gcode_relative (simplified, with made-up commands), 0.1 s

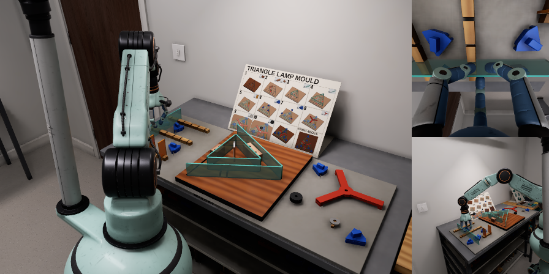R 444 413 77, 0 0 -100, -86 50 0, 19, tips 0 -18 146, 15 9 146, -16 9 147. Base. Camera -403 -551 756, 66 54 -52, 61 -79 -5

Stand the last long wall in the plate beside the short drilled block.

G91 G1 X0.0 Y0.0 Z0.0 A0.0 B0.0 C0.0 S11.2
M100 (thumb) 0.0 2.0 0.0
M100 (index) -2.1 -1.0 0.0
M100 (middle) 2.6 -1.0 0.0
